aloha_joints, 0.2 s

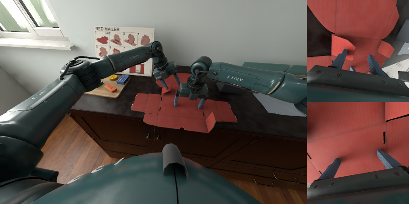R joints 88 30 -92 92 -92 87 -118, 485 -108 15, 1 0 -100, 1 -100 0, 110. L joints 85 12 -83 57 -75 72 -139, 582 -24 59, 0 -51 -86, 0 -86 51, 62. Torso joints 373. Base. Head 9 46. Camera 107 12 402, 69 10 -72, 15 -99 0
[1.489, 0.218, -1.441, 1.000, -1.303, 1.259, -2.425, 0.56, 1.535, 0.518, -1.602, 1.608, -1.608, 1.521, -2.060, 1.00, 0.373, 0.000, 0.000, 0.000, 0.150, 0.801]

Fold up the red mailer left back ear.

[1.465, 0.184, -1.469, 0.968, -1.334, 1.240, -2.429, 0.56, 1.519, 0.516, -1.612, 1.601, -1.618, 1.504, -2.065, 1.00, 0.372, 0.000, 0.000, 0.000, 0.153, 0.800]
